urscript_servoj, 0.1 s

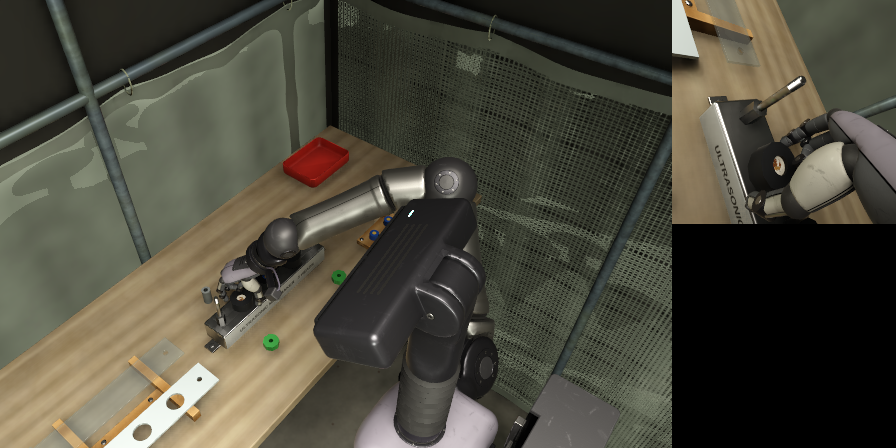R joints 149 38 32 115 -73 -32 32, 495 -87 61, -1 -1 -100, 89 47 -1, 36, tips 12 6 104, 12 72 106, 5 36 62, -8 34 55. Torso joints 649. Base. Camera -95 355 977, 44 -55 -71, -79 -62 -1
servoj([2.6053, 0.6573, 0.5661, 2.0104, -1.2731, -0.5516, 0.5566])
rq_move(142)
set_thumb([0.012, 0.006, 0.104])
set_index([0.012, 0.072, 0.106])
set_middle([0.005, 0.036, 0.062])
set_ring([-0.008, 0.034, 0.055])
set_torso([0.649])
set_base([0.000, 0.000, 0.0000])

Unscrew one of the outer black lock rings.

servoj([2.7551, 0.3060, 0.4133, 2.0588, -1.3913, -0.5554, 1.3770])
rq_move(143)
set_base([0.000, 0.000, -0.0001])
